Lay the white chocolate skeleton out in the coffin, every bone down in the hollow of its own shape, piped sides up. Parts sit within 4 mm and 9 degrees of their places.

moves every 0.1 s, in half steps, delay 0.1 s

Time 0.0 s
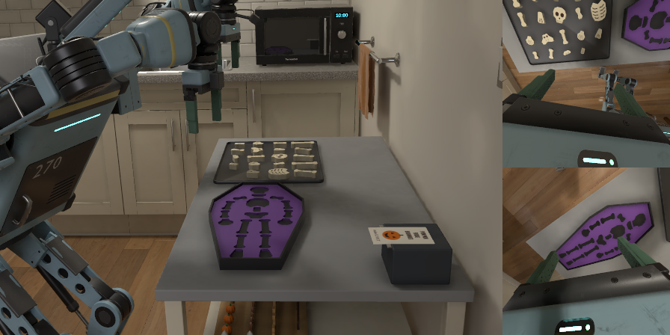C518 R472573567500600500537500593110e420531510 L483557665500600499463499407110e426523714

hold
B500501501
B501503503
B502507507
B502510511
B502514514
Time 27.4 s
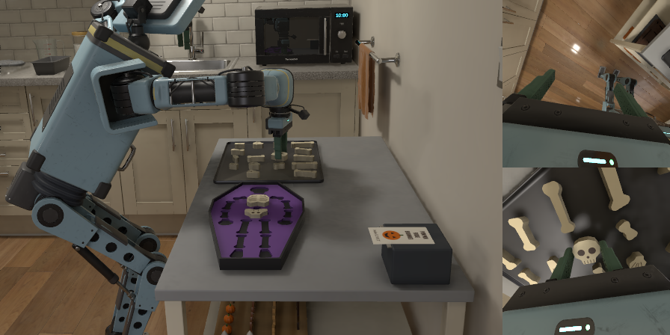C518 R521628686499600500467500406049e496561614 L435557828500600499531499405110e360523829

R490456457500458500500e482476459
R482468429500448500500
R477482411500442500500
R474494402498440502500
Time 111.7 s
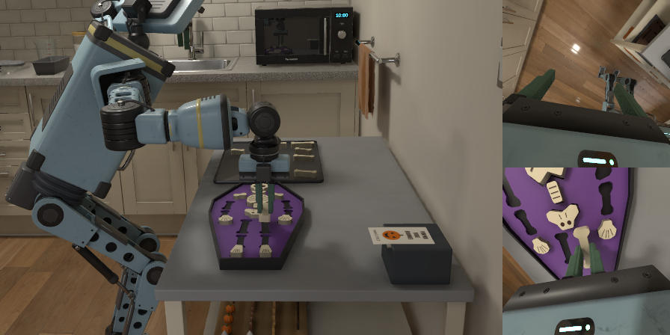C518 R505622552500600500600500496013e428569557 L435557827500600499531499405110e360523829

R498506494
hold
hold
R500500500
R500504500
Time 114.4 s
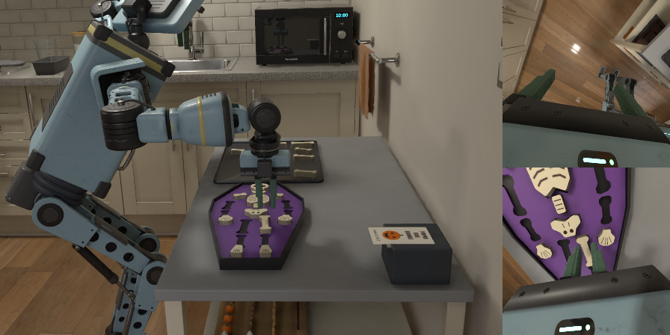C518 R507619560501600501600499491018e428569557 L435557827500600499531499405110e360523829

R524494606500526500500e538496508
R524498606500526500500e544494509
R522502605500526500500
R522502605502526500500
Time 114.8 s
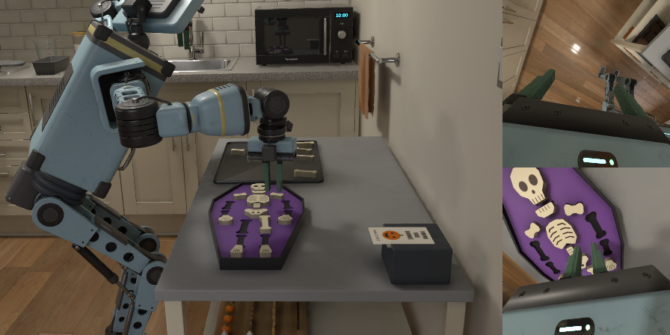C518 R512618586501600500595499470018e439568560 L435557828500600499531499405110e360523829

R524500608502526500500
R524500608500526500500
R524500608500526500500
R524500606502526500500
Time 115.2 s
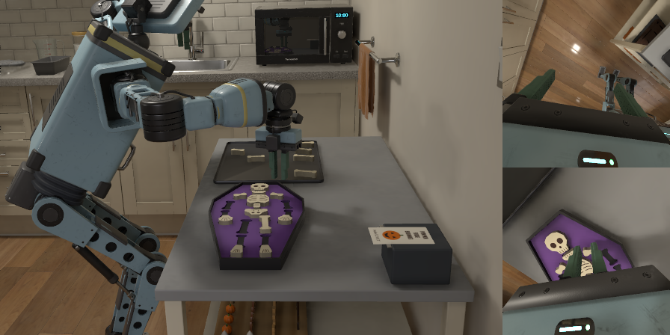C518 R517619609501600500588499452018e453566565 L435557828500600500531499405110e360523829

R524500606502528500500e572490540
R524500606500528500500e573486546
R524500606500526500500e575486554
R524500606500526498500
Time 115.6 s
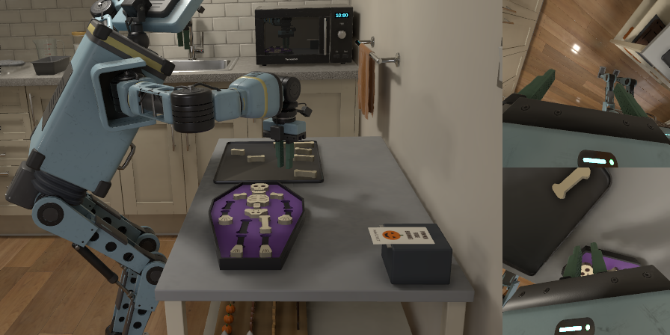C518 R522619632500600500576500435018e469564575 L435557828500600499531499405110e360523829

R524498606500526498500
R522498605502526500500
R522500605502526500500
R524500606500526500500
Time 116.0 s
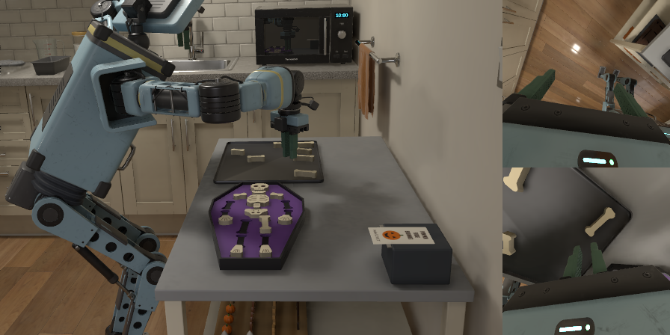C518 R527618655500600500562500422018e483563590 L435557827500600500531499405110e360523829

R524500608500526500500e553492585
R522500607500526500500e547490589
R524500606500526498500e543494595
R524500606500524498500e535498594
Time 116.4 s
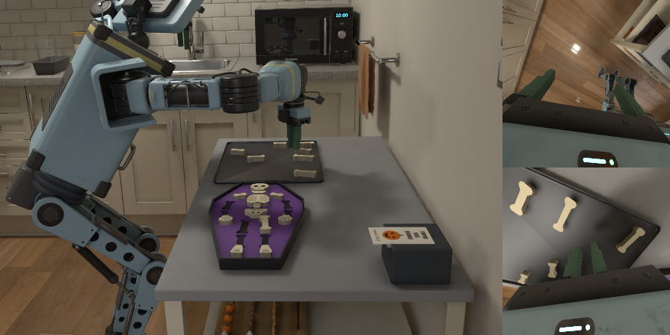C518 R532618678500600499546499411018e494562610 L435557828500600500531500405110e360523829

R524500606500524498500e530498602
R522500607502526500500
R522502605502526500500
R524500604500526498500
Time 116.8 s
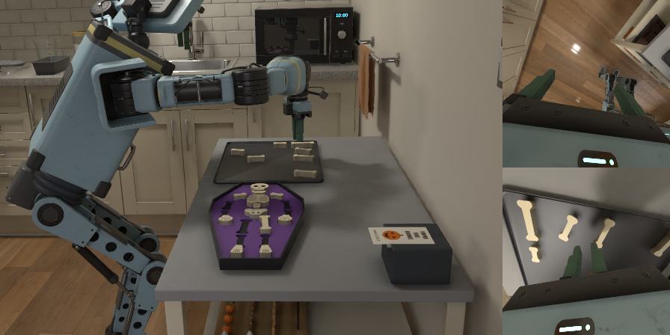C518 R537619701499600500528500404018e500562633 L435557828500600500531500405110e360522829

R524500604500526498500
R521506593500526498500
R516514575500526498500
R513522553500524498500
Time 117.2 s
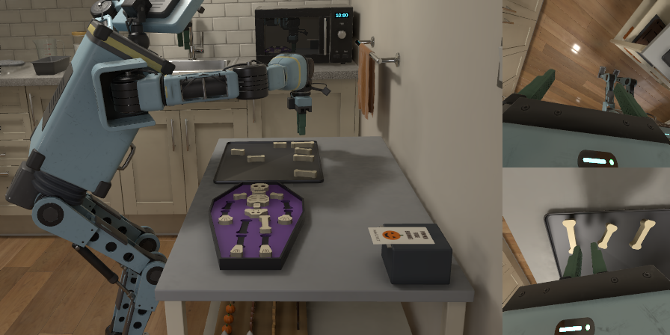C518 R540619719500600499511499401018e499563651 L435557828500600500531499405110e360522829

R508524531502518498500
R505518514502512500500
R502508504500506500500
R500502500
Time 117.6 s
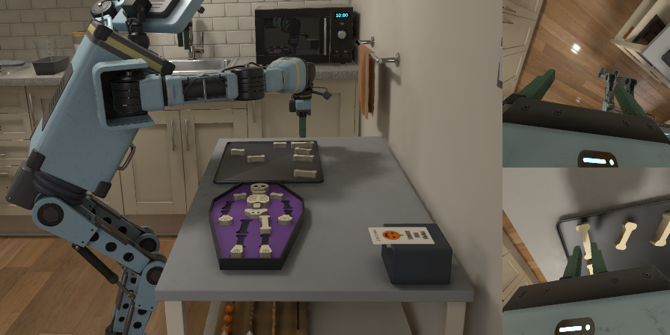C518 R542624725500600500498500400018e497566662 L435557827500600499531499405110e360523829

hold
hold
R500512498500500500505
R500522498
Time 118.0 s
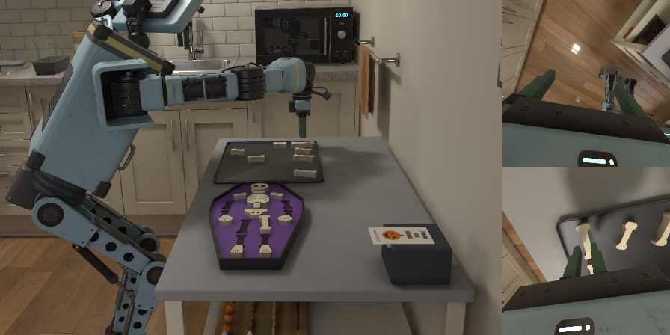C518 R542624725500600500498500400019e497566662 L435557828500600499531499405110e360523829

R500528498
R502524498
R500520498
R500514500
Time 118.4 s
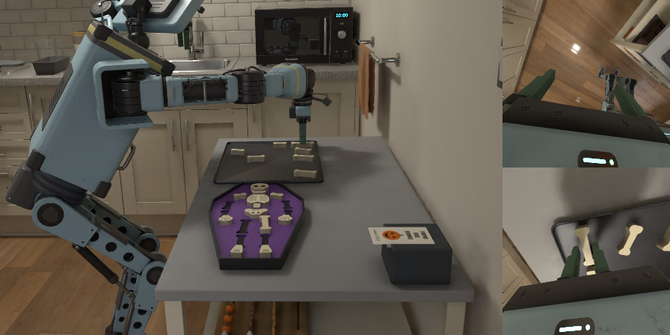C518 R542630724500600500498500400023e497569662 L435557828500600499531499405110e360523829

R500508500
hold
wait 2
R500500500500500500486
hold
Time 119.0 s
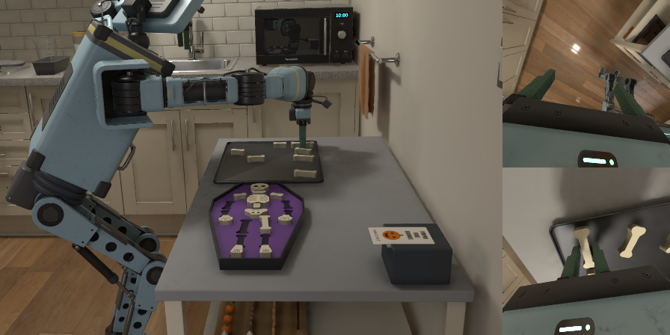C518 R542631724500600500498500400023e497569662 L435557828500600499531499405110e360523829

hold
hold
R500492500
R500478500
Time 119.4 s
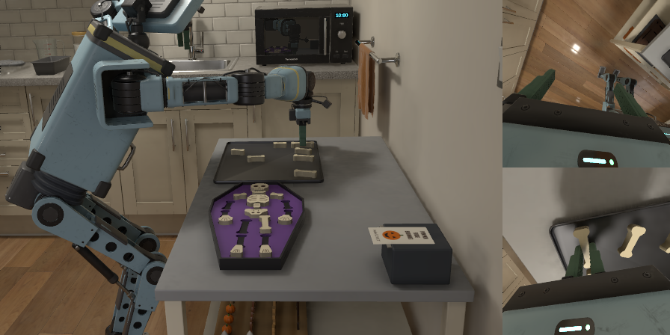C518 R542631724500600500498500400013e497569662 L435557828500600499531499405110e360523829

R498462492500496500500
R494452474500490500500
R485456447500484500500
R477470421500480500500
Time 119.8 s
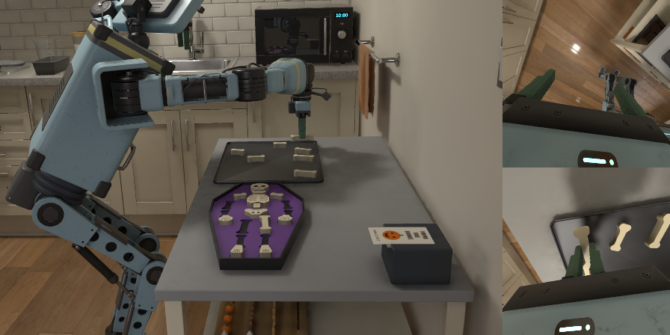C518 R540621719501600500505500400013e499564653 L435557828500600499531499405110e360523829

R472486402500476502500
R470496394500476502500
R468500394500476502500e491492385
R468502394500476502500
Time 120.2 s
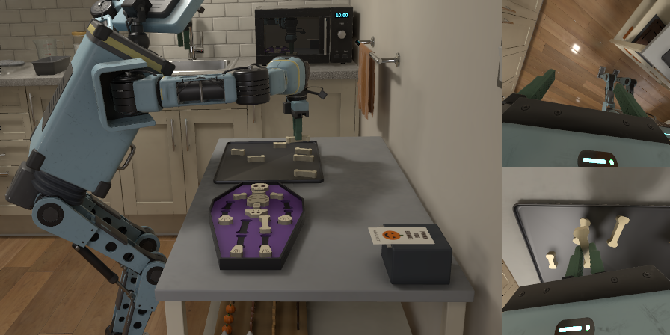C518 R534620697501600500522500403013e499562628 L435557828500600499531499405110e360523829

R468500394500476502500
R470500394500476502500
R470500394498476502500
R468502394498476502500
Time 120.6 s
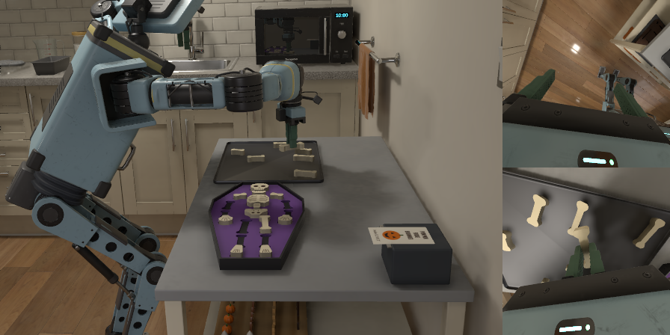C518 R528620674500600500539500408013e492563605 L435557828500600499531499405110e360523829

R468502394500476500500
R470500394500476500500
R470500396500476502500e437498416
R470500396500476502500
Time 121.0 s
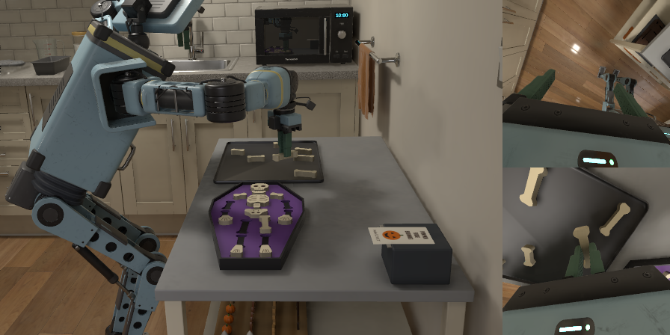C518 R521620651501600500555500417013e480563585 L435557827500600499531499405110e360523829

R470500396500476502500
R468500394498476500500
R468502394498476500500
R470500396500476502500
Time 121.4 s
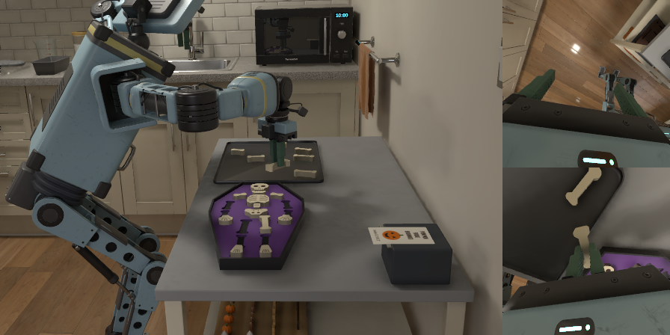C518 R516620632501600500568500427013e467565574 L435557827500600499531499405110e360523829

R470500396500476502500
R470500396500478500500
R470500394498478500500
R470500394498476500500
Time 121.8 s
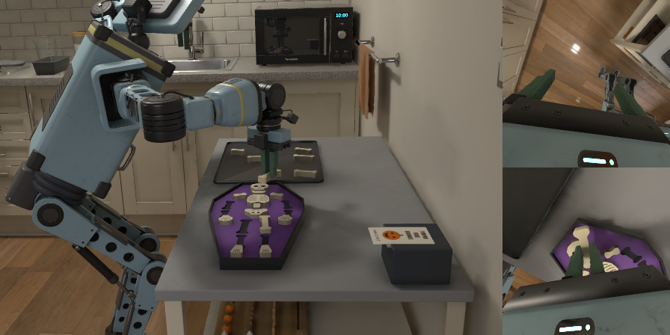C518 R508620606500600500581500441013e445567561 L435557828500600499531499405110e360523829

R470500396500476500500
R470500396500476502500e427512484 Le500498500
R470500394500476502500e435514488
R470500396500476500500e438510490
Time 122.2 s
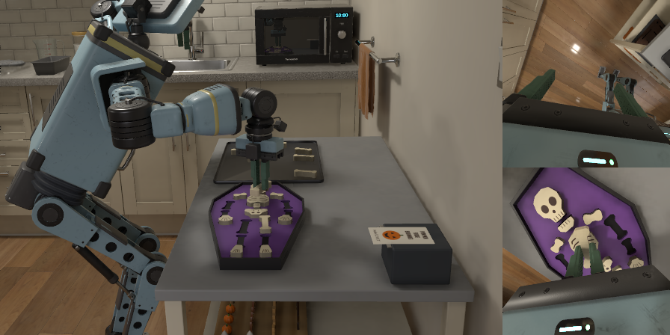C518 R502620583500600501590500457013e429569557 L435557828500600499531499405110e360523829

R468500396498476500500e444506495
R470500398498476500500e452506495
R473504408500476500500e464504498
R478510423500476500500e474502500
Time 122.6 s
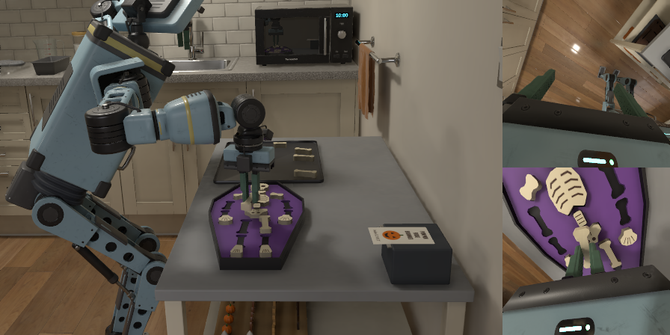C518 R496620564500600501596500471013e420570557 L435557828500600499531499405110e360523829

R483512443498478500500e482502499
R488516463498482500500
R495514482500488500500
hold
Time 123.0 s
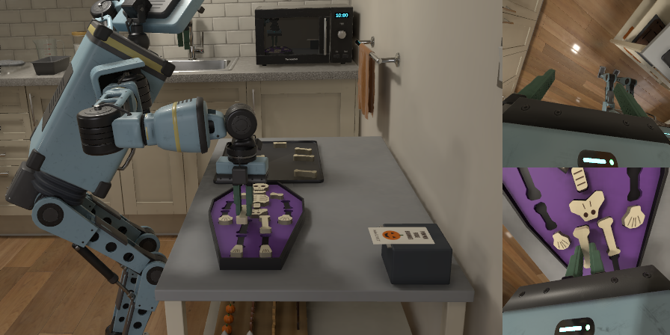C518 R493623553500600500599500486013e416571557 L435557828500600499531499405110e360523829

hold
hold
hold
R500506500
R500514498
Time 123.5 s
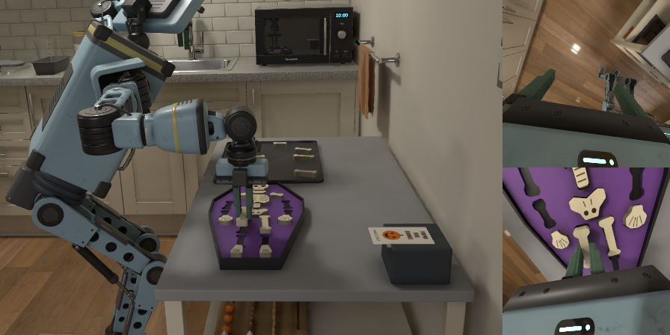C518 R493624553500600500599500487013e416571557 L435557828500600499531499405110e360523829

R500516498
R500516500
R500516500
R500514500
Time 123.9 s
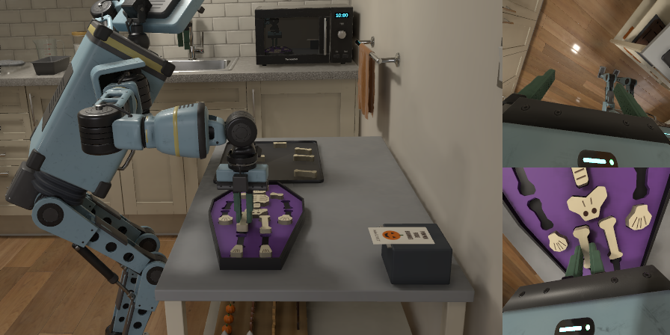C518 R493627553500600500599500487013e416571557 L435557828500600499531499405110e360523829

R500510500
R500508500
hold
hold
